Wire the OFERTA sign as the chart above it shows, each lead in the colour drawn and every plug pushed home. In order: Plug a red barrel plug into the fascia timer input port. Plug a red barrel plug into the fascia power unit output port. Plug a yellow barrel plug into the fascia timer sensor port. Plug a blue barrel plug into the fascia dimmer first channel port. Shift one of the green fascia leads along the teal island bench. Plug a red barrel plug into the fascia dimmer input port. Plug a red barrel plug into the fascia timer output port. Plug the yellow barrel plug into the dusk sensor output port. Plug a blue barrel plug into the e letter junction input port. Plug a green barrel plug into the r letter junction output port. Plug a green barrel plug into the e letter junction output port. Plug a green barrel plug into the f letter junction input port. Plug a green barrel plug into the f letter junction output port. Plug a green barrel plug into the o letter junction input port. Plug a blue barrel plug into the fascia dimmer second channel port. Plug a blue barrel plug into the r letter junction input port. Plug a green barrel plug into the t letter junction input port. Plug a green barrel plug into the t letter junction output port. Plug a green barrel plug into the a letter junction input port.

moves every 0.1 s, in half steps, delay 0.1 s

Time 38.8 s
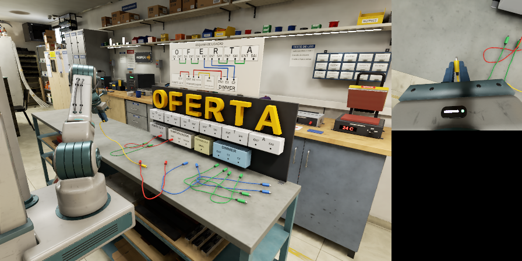C517 R363590578517590540593499463012e388513475

R580482446498504502500
R593486438498506500500
R596488434498508500500
R598492433500508500500
R598494435500510500500
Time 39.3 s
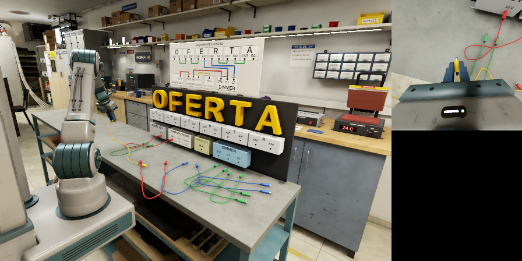C517 R384586564518591539591500459012e399498461

R600498435498510500500
R599500437498510500500
R601504439498510500500
R599506439500512500500
R599508441500512500500
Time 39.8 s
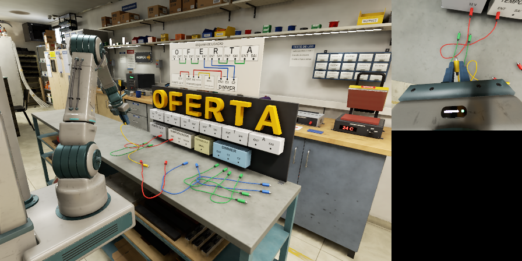C517 R409586548521591537588500452012e408489448

R601510443500510500500
R604514450500510500500
R606520460500510500500
R608524478498510500500
R609528497498512500500
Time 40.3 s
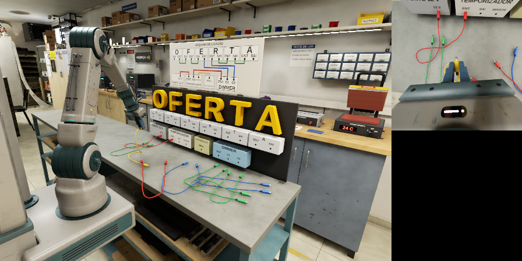C517 R435590535524591535583500444012e415486442

R612530507500512498500
R612532511500510498500
R610534509500510500500
R608540511500510500500
R595556511502508500500
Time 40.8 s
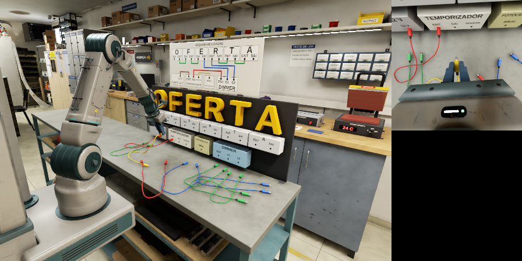C517 R462598536527591532577499437012e426492451

R577572514502506498500
R559576524
R545568536500502500500
R535548537500502500500
R528528532
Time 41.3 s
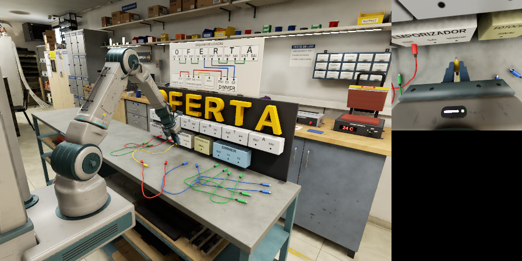C517 R479615542528591531575500433012e436504464

R515510520
hold
hold
hold
hold
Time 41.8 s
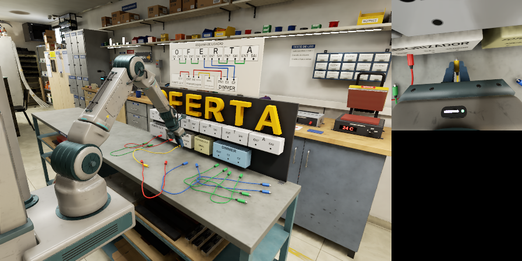C517 R482617546529591531574500433012e437506466

R510500503
R519498509500498500500
R520498513
R515498512
R510500514
